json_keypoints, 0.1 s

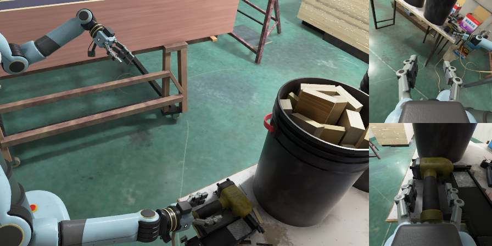R 579 -516 811, 95 1 -30, 2 -100 4, 68. L 559 124 969, 36 -83 -43, -80 -51 32, 60. Camera 162 -917 1645, 43 62 -66, 86 -49 10
{"right": {"points": [464.5, -516.8, 847.2, 578.0, -471.7, 809.5, 580.1, -559.4, 813.2]}, "left": {"points": [515.9, 224.0, 1020.7, 526.8, 104.0, 982.2, 591.2, 144.9, 956.8]}}

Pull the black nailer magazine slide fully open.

{"right": {"points": [463.0, -518.5, 850.9, 575.7, -471.6, 813.1, 579.1, -559.3, 816.4]}, "left": {"points": [516.1, 224.0, 1020.7, 526.9, 104.0, 982.1, 591.3, 144.9, 956.7]}}
